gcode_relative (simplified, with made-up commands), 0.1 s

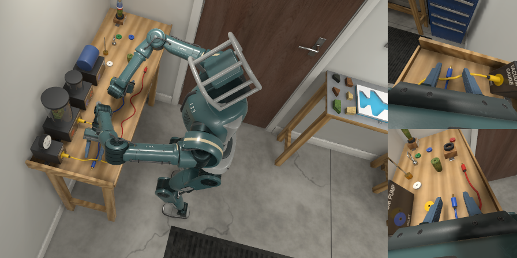R 473 -205 924, -1 -79 -61, -100 2 -1, 50. L 484 246 926, -4 80 -60, 100 5 0, 50. Base. Camera 161 788 2318, -5 -51 -86, -96 -21 18

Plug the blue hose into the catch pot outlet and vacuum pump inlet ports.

T1 G91 G1 X1.6 Y-3.3 Z-8.0 A0.0 B0.0 C0.0 S28.0
T2 G91 G1 X-0.7 Y0.5 Z0.0 A0.0 B0.0 C0.0 S23.9
